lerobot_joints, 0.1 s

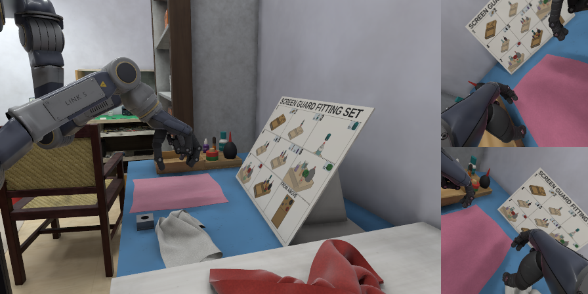R joints 72 29 -91 118 18 -79 21, 438 -165 117, 2 0 -100, 98 18 2, 56, tips 15 11 124, 24 82 125, 7 82 125, -10 40 66, -21 39 59. L joints -58 9 37 107 -9 -77 5, 446 52 79, 0 0 -100, -97 23 0, 55, tips 15 -11 124, 23 -82 126, 6 -82 125, -10 -40 66, -22 -39 59. Torso joints 625. Base. Camera 363 -831 310, 27 94 -23, 96 -27 0
{"right_j1.pos": 72.1, "right_j2.pos": 29.1, "right_j3.pos": -90.5, "right_j4.pos": 118.4, "right_j5.pos": 18.3, "right_j6.pos": -78.6, "right_j7.pos": 20.8, "right_grip.pos": 58, "right_thumb_x.pos": 15.0, "right_thumb_y.pos": 11.2, "right_thumb_z.pos": 124.1, "right_index_x.pos": 23.7, "right_index_y.pos": 81.8, "right_index_z.pos": 125.2, "right_middle_x.pos": 6.5, "right_middle_y.pos": 82.2, "right_middle_z.pos": 125.4, "right_ring_x.pos": -9.6, "right_ring_y.pos": 40.5, "right_ring_z.pos": 66.3, "right_little_x.pos": -20.9, "right_little_y.pos": 38.8, "right_little_z.pos": 59.3, "left_j1.pos": -58.0, "left_j2.pos": 8.7, "left_j3.pos": 36.8, "left_j4.pos": 107.2, "left_j5.pos": -9.2, "left_j6.pos": -77.1, "left_j7.pos": 5.5, "left_grip.pos": 58, "left_thumb_x.pos": 14.8, "left_thumb_y.pos": -11.5, "left_thumb_z.pos": 124.3, "left_index_x.pos": 23.5, "left_index_y.pos": -81.9, "left_index_z.pos": 125.6, "left_middle_x.pos": 6.1, "left_middle_y.pos": -82.1, "left_middle_z.pos": 125.1, "left_ring_x.pos": -10.2, "left_ring_y.pos": -40.1, "left_ring_z.pos": 65.8, "left_little_x.pos": -21.8, "left_little_y.pos": -38.7, "left_little_z.pos": 59.4, "t1.pos": 625.1, "forward.pos": 0.0, "left.pos": 0.0, "turn_left.pos": 0.0}

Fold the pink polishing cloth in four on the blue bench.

{"right_j1.pos": 76.3, "right_j2.pos": 25.9, "right_j3.pos": -98.1, "right_j4.pos": 113.3, "right_j5.pos": 13.8, "right_j6.pos": -72.7, "right_j7.pos": 20.6, "right_grip.pos": 58, "right_thumb_x.pos": 15.0, "right_thumb_y.pos": 11.1, "right_thumb_z.pos": 124.2, "right_index_x.pos": 23.7, "right_index_y.pos": 82.0, "right_index_z.pos": 125.2, "right_middle_x.pos": 6.5, "right_middle_y.pos": 81.9, "right_middle_z.pos": 125.3, "right_ring_x.pos": -9.7, "right_ring_y.pos": 40.1, "right_ring_z.pos": 66.1, "right_little_x.pos": -20.7, "right_little_y.pos": 38.8, "right_little_z.pos": 59.3, "left_j1.pos": -58.0, "left_j2.pos": 8.6, "left_j3.pos": 36.8, "left_j4.pos": 107.1, "left_j5.pos": -9.2, "left_j6.pos": -77.1, "left_j7.pos": 5.5, "left_grip.pos": 58, "left_thumb_x.pos": 14.9, "left_thumb_y.pos": -11.3, "left_thumb_z.pos": 124.3, "left_index_x.pos": 23.4, "left_index_y.pos": -82.1, "left_index_z.pos": 125.6, "left_middle_x.pos": 5.9, "left_middle_y.pos": -81.8, "left_middle_z.pos": 125.1, "left_ring_x.pos": -10.3, "left_ring_y.pos": -40.0, "left_ring_z.pos": 65.7, "left_little_x.pos": -21.3, "left_little_y.pos": -39.2, "left_little_z.pos": 59.1, "t1.pos": 625.2, "forward.pos": 0.0, "left.pos": 0.1, "turn_left.pos": 0.0}
